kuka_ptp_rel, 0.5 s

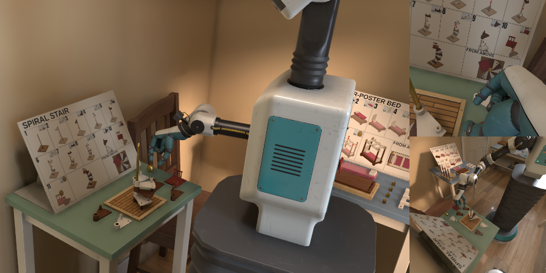R joints -6 50 100 50 -46 37, 461 -424 128, 15 41 -90, 94 -35 0, 14, tips 15 26 124, 15 67 126, 6 43 74, -10 40 66, -22 39 59. Torso joints 422. Base. Camera -84 852 872, 26 -87 -42, -94 -33 10

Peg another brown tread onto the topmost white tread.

PTP_REL {A1 17.97, A2 -1.86, A3 -25.37, A4 27.30, A5 -14.61, A6 -46.13}
GRIP(14.5)
